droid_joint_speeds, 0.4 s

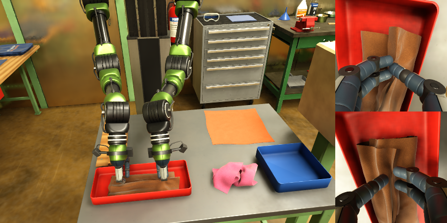R joints -17 44 48 -12 -55 -161, 757 -33 908, -1 0 -100, -100 -3 1, 7, tips 0 -12 144, 12 12 146, -12 12 146. L joints -12 41 54 -15 -59 -156, 753 106 907, -3 0 -100, 99 15 -3, 0, tips 0 5 142, 12 -6 144, -12 -5 144. Torso joints 658. Base. Camera 1353 162 1560, -84 -4 -54, -3 100 -4

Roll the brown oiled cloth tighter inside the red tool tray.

[0.00, -0.02, 0.00, -0.01, 0.03, 0.01, 0.80, 0.000, -0.019, 0.000, 0.000, 0.019, 0.001, 0.000, 0.020, 0.001, 0.00, 0.00, 0.00, 0.00, 0.00, 0.00, 1.00, 0.000, 0.000, 0.000, 0.000, 0.000, 0.000, 0.000, 0.000, 0.000, 0.000, 0.000, 0.000, 0.000]
